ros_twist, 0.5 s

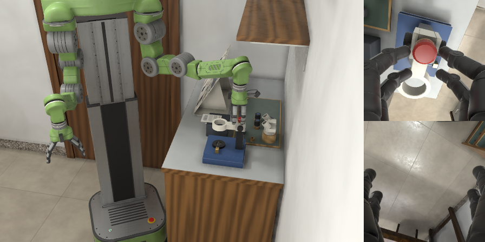R 372 -267 124, 0 0 -100, 0 100 0, 126, tips 18 -74 147, 18 74 147, -18 74 147, -18 -74 147. L 473 490 222, 1 0 -100, 95 -31 1, 38, tips 19 27 147, 18 -27 147, -18 -26 146, -18 26 146. Base. Camera 1801 -172 1155, -80 24 -54, 30 95 -1

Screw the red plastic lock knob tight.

right_twist: {linear: {x: 0.000, y: 0.000, z: 0.000}, angular: {x: 0.00, y: 0.00, z: 0.00}}
right_gripper: {position: 0.126}
right_thumb: {thumb_x: 0.000, thumb_y: 0.000, thumb_z: 0.000}
right_index: {index_x: 0.000, index_y: 0.000, index_z: 0.000}
right_middle: {middle_x: 0.000, middle_y: 0.000, middle_z: 0.000}
right_ring: {ring_x: 0.000, ring_y: 0.000, ring_z: 0.000}
left_twist: {linear: {x: 0.025, y: 0.001, z: -0.001}, angular: {x: 0.00, y: 0.00, z: 1.48}}
left_gripper: {position: 0.038}
left_thumb: {thumb_x: 0.000, thumb_y: 0.000, thumb_z: 0.000}
left_index: {index_x: 0.000, index_y: 0.000, index_z: 0.000}
left_middle: {middle_x: 0.000, middle_y: 0.000, middle_z: 0.000}
left_ring: {ring_x: 0.000, ring_y: 0.000, ring_z: 0.000}
cmd_vel: {linear: {x: 0.000, y: 0.000}, angular: {z: 0.000}}
